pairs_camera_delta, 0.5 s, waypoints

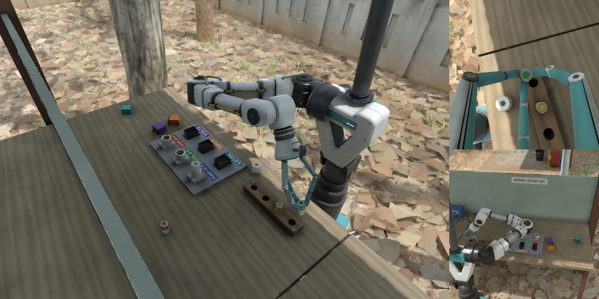R 229 163 837, 25 96 11, -94 22 27, 16, tips 0 -13 198, 15 10 199, -10 5 198. Base. Camera 775, 1 -76 -65

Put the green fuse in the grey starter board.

position x=-127 y=-82 z=+54 rotation rx=+11.5 ry=+20.1 rz=+14.6 grip=-15 thumb thumb_x=+0 thumb_y=+19 thumb_z=-7 index index_x=-24 index_y=-19 index_z=-12 middle middle_x=+19 middle_y=-8 middle_z=-8 | base forward=+0 left=-1 turn_left=+0.0
